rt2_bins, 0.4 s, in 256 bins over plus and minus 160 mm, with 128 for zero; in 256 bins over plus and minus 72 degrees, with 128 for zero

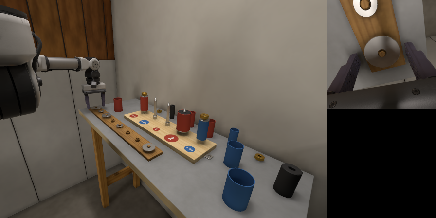R 723 322 35, 0 0 -100, -89 46 0, 70. Base. Camera 137 -335 327, 86 36 -35, 40 -92 4

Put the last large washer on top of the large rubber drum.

0 128 128 126 129 127 128 144 128 128 128
